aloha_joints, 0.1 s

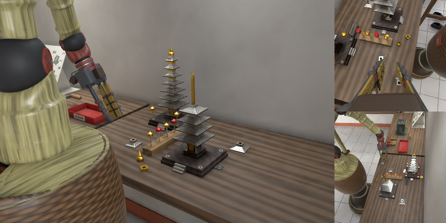R joints -41 2 52 97 -33 45 142, 407 184 135, 12 -41 -91, -97 -26 -1, 35. Torso joints 253. Base. Camera -257 -604 514, 73 59 -35, 61 -79 -5
[-0.711, 0.028, 0.905, 1.695, -0.575, 0.787, 2.486, 0.27, 0.253, 0.000, 0.000, 0.000]

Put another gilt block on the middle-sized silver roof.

[-0.814, 0.091, 0.915, 1.640, -0.545, 0.776, 2.517, 0.27, 0.253, 0.000, 0.000, 0.000]
